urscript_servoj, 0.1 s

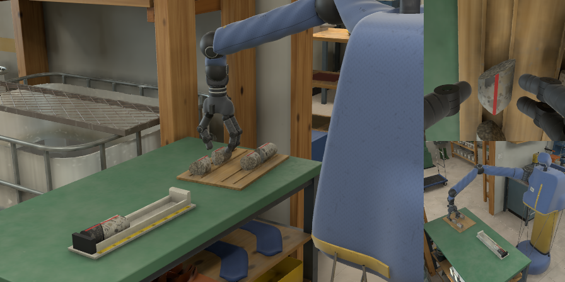R joints 103 35 -128 63 -67 23 -72, 954 -463 922, -1 0 -100, -98 -19 1, 56, tips 0 -39 176, 15 39 178, -15 40 177. Torso joints 727. Base. Camera -567 1261 1644, 64 -71 -29, -75 -66 -3
servoj([1.7980, 0.6027, -2.2380, 1.0940, -1.1733, 0.4025, -1.2548])
rq_move(161)
set_thumb([0.000, -0.039, 0.176])
set_index([0.015, 0.039, 0.178])
set_middle([-0.015, 0.040, 0.177])
set_torso([0.727])
set_base([0.000, 0.000, 0.0000])

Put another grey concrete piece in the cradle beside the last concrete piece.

servoj([1.7797, 0.6033, -2.2342, 1.0920, -1.1585, 0.3918, -1.2504])
rq_move(166)
set_thumb([0.000, -0.040, 0.176])
set_middle([-0.015, 0.039, 0.178])
set_base([0.000, 0.000, -0.0004])
